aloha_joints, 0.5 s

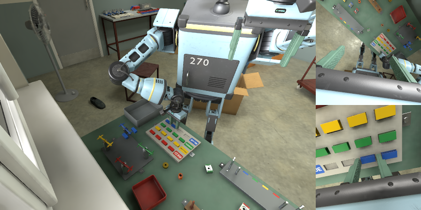R joints 81 32 -118 126 49 -72 137, 236 -126 790, 0 -1 -100, -52 -85 1, 38. L joints 133 16 -82 66 -67 115 -122, 474 98 1338, -1 0 -100, 0 -100 0, 110. Torso joints 494. Base. Camera 921 -23 1509, -74 -22 -64, -29 96 1
[2.329, 0.276, -1.430, 1.160, -1.177, 2.015, -2.130, 1.00, 1.419, 0.560, -2.067, 2.206, 0.863, -1.265, 2.398, 0.35, 0.494, 0.000, 0.000, 0.000]

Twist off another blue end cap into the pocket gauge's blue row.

[2.326, 0.277, -1.431, 1.161, -1.178, 2.013, -2.131, 1.00, 1.593, 0.756, -2.069, 2.254, 1.017, -1.204, 2.185, 0.41, 0.494, 0.000, 0.000, 0.000]
